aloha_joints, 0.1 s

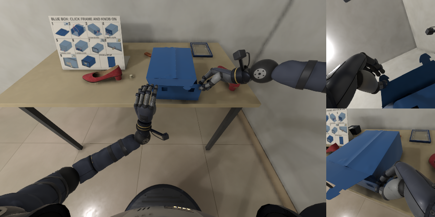R joints 122 59 -133 109 111 -18 45, 558 -169 104, -6 67 -74, 100 7 -1, 0, tips 15 39 124, 21 50 125, 8 51 125, -11 43 119, -27 49 110. L joints 23 24 -59 98 -135 -69 133, 490 33 142, 83 -25 49, 50 -3 -86, 18, tips 15 -31 125, 21 -64 126, 4 -64 126, -13 -67 121, -27 -69 110. Torso joints 511. Base. Head 0 50. Camera 128 0 458, 64 0 -77, 0 -100 0
[0.409, 0.425, -1.026, 1.719, -2.358, -1.203, 2.329, 0.18, 0.015, -0.031, 0.125, 0.021, -0.064, 0.126, 0.004, -0.064, 0.126, -0.013, -0.067, 0.121, -0.027, -0.069, 0.110, 2.131, 1.026, -2.324, 1.898, 1.936, -0.321, 0.787, 0.00, 0.015, 0.039, 0.124, 0.021, 0.050, 0.125, 0.008, 0.051, 0.125, -0.011, 0.043, 0.119, -0.027, 0.049, 0.110, 0.511, 0.000, 0.000, 0.000, 0.002, 0.871]

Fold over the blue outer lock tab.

[0.422, 0.417, -1.023, 1.706, -2.351, -1.195, 2.332, 0.07, 0.015, -0.037, 0.125, 0.021, -0.058, 0.126, 0.004, -0.058, 0.126, -0.013, -0.063, 0.121, -0.027, -0.064, 0.110, 2.132, 1.025, -2.324, 1.898, 1.937, -0.325, 0.786, 0.00, 0.019, 0.072, 0.108, 0.019, 0.032, 0.116, 0.004, 0.043, 0.121, -0.011, 0.043, 0.119, -0.027, 0.049, 0.110, 0.511, 0.000, 0.000, 0.000, 0.005, 0.871]
